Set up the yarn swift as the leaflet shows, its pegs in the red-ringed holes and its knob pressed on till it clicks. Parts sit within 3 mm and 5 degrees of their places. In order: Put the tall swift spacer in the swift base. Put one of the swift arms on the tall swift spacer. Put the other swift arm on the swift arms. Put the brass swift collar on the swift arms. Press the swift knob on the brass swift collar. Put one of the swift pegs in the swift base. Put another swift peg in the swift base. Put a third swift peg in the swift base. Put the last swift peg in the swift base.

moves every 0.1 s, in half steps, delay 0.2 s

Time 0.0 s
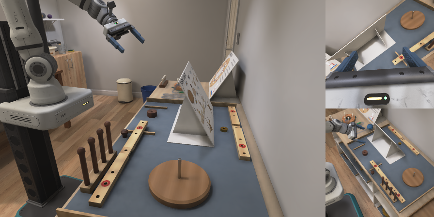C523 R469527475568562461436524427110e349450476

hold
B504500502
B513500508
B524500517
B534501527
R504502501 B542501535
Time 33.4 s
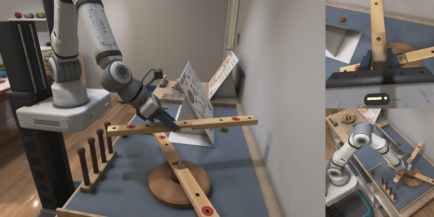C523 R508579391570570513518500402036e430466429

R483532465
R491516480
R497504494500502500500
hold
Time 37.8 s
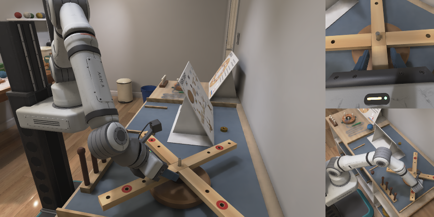C523 R504604368560570539554500416052e437494400

R499478499
R501454501
R522438515
R548438534
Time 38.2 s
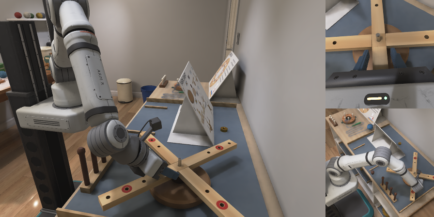C523 R504601368560570539554500416052e437493401

R568448553
R575460566
R576470571500494500500
R573476577499488501500
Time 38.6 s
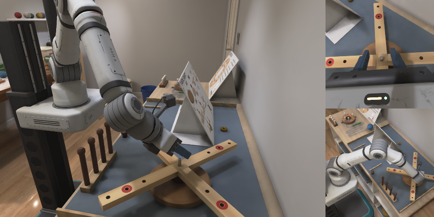C523 R515589376560570539554500416052e439486409

R572484581497482503500
R568492586497476503500
R565498589497472503500
R562504589496472504500
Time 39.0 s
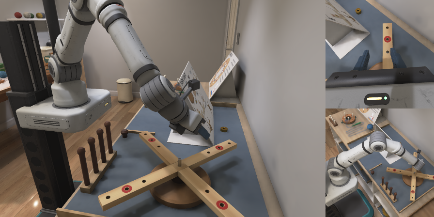C523 R530584393554572544562500422052e447483418

R559506592496472504500
R558510593497470503500
R556516592497470503500
R555520590494472503500
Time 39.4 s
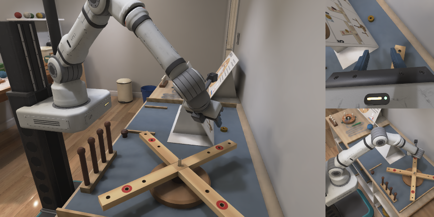C523 R544585413542575552578500437052e457486426

R554522592494474503500
R552526590496474502500
R551532589496474502500
R549536588496476502500
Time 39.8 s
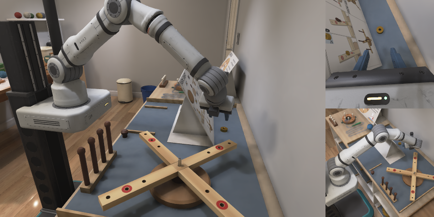C523 R556590432529577556589500454052e468493434

R545538581496480502500
R537540568497484500500
R527536550
R516532532500496500500
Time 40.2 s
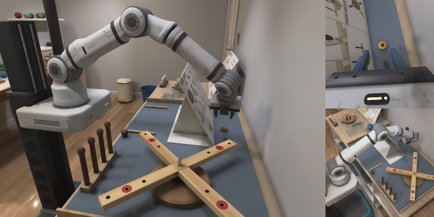C523 R566598450518580558595500470052e478503443

R508518515
hold
hold
hold
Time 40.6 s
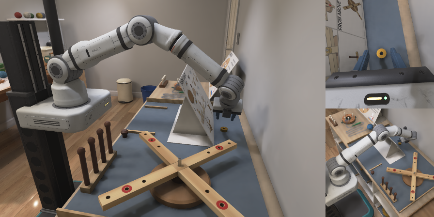C523 R569603456516580558596501473052e483510446

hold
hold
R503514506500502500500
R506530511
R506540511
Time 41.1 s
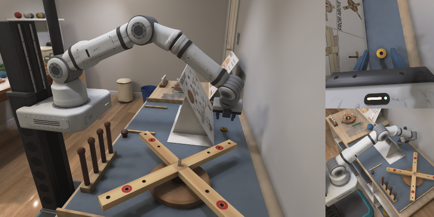C523 R569603456516580558596500473052e483510446

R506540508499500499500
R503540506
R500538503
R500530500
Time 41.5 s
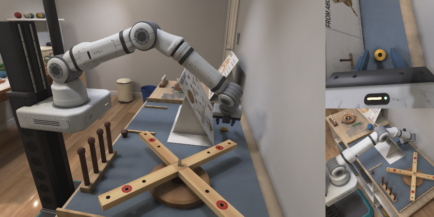C523 R570612458517580558596500472052e485515447

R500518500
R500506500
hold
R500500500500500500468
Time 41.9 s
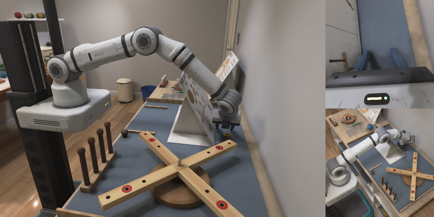C523 R570617459517580558596500472052e486519447

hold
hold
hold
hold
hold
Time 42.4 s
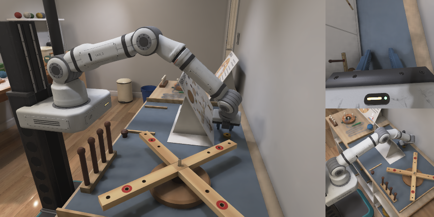C523 R570618459517580558596500472038e486519447

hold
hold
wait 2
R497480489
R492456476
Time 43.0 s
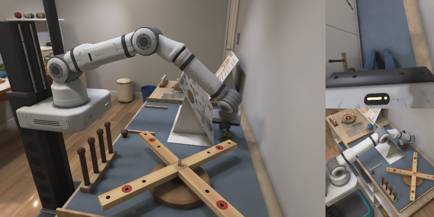C523 R570618459517580558596500472020e486519447

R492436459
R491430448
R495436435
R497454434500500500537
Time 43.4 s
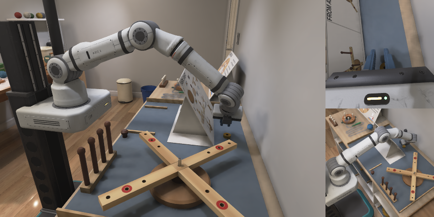C523 R569608452517580557596500472020e484514445

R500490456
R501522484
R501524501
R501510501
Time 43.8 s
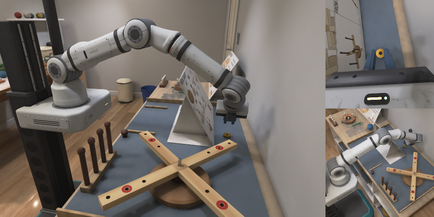C523 R569602441517580558596500472020e481512439

hold
hold
hold
hold
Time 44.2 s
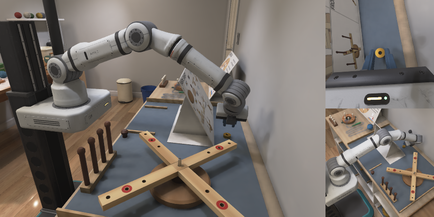C523 R569604442517580557596500472028e482515439

hold
hold
hold
R499512507
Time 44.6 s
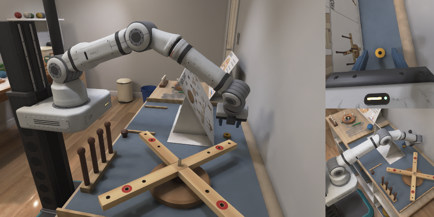C523 R569604442517580557596500472057e482515439

R502528513
R503538514
R502540510
R500540506
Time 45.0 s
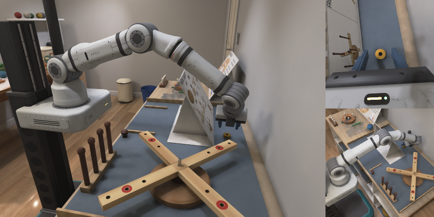C523 R569608443517580557596500472057e483516439

R502536504
R500528503
R499516501
R499508499
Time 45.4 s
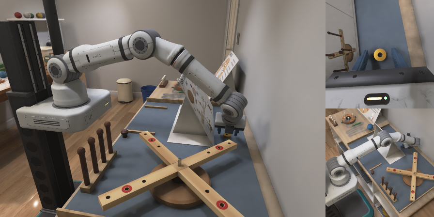C523 R570616445517580558596500472057e485521439

hold
R500500500
R500498500501500501463
hold
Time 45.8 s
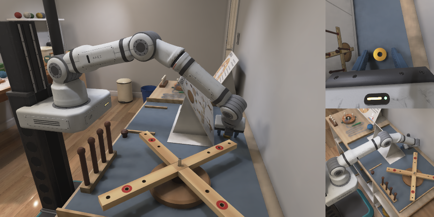C523 R570618445517580558596500472057e485523439

hold
hold
hold
hold
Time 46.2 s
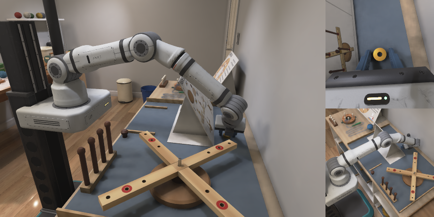C523 R570618445516580558596501472039e485523439

hold
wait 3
R499482499499504499500
R497462494499508499500
R491450480500516500500
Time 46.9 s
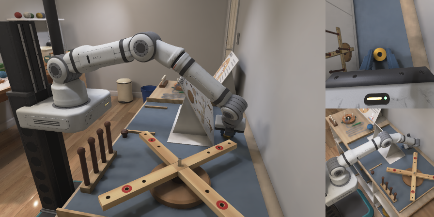C523 R570618445516580558596501472031e485523439

R483450462501524501500
R470450444500530500500
R460450435500534500500
R453452431500536500500
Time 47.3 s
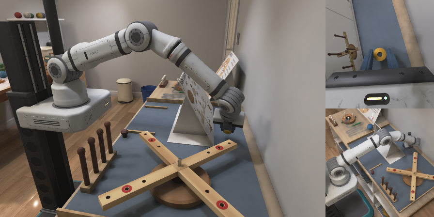C523 R568609440523580556592500461031e481513438

R450458431500536500500
R446462435500536500500
R444464439500536500500
R443468441500536500500
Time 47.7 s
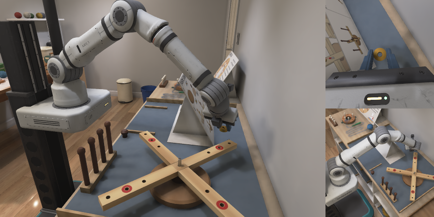C523 R558599426537580548579500439031e470497433

R443470444500536503500
R442474448500536503500
R442476451500534500500
R442480454500534500500
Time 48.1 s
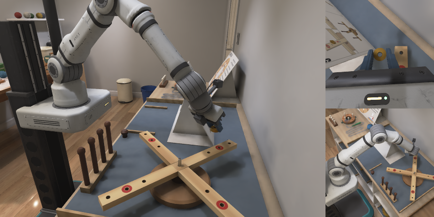C523 R546592413548580536559500420031e459485431

R444484455500536500500
R445488459499536501500
R447490461499536501500
R451494462500536500500
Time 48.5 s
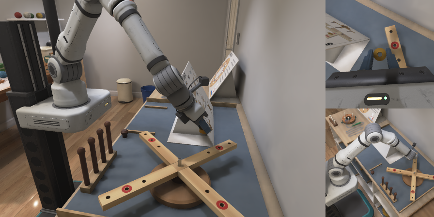C523 R534588403556579522536500407031e449476431

R452498463500536500500
R457502464500536500500
R461506466500536500500
R468510470499532501500
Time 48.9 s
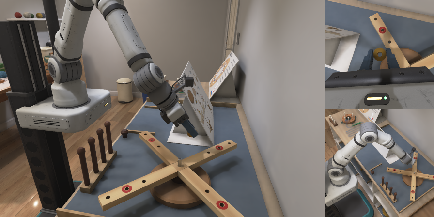C523 R523586395560580506510500401031e441470432

R475510471499528501500
R485510478500522500500
R491508483500516500500
R497504492500510500500
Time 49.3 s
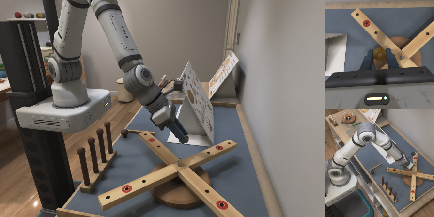C523 R516588388560580492486500401031e439469432

R500500497
hold
hold
R495500479
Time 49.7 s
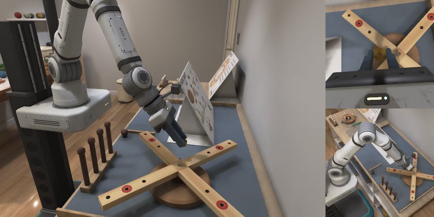C523 R515589386559580487478500402031e439469432

R490502458
R490504449
R492504454
R492508465
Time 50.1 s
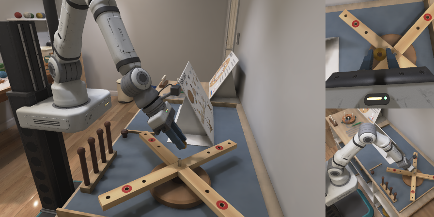C523 R514590381559580487478500402031e439470429

R494510472
R497514486
R500514494
R500514497
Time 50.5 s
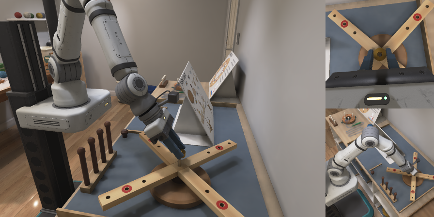C523 R512591373559580487478500402031e438473424

R499512499
R499508501
R500508500
hold
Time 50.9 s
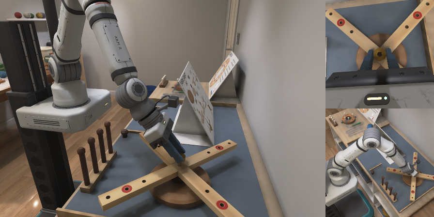C523 R512594372559580487478500402031e439474423

hold
hold
hold
R500508500
R500518500
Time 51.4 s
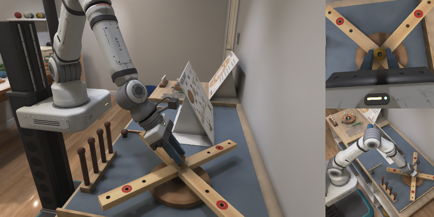C523 R512595372559580487478500402031e440475422

R500522500
R500516500500500500516
R500508500
R500504500
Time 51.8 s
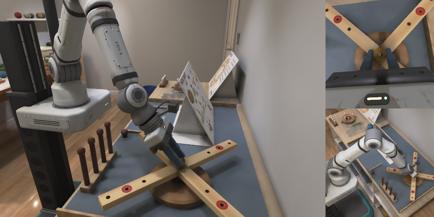C523 R512598372559580487478500402031e441477421

R499500501
hold
hold
hold
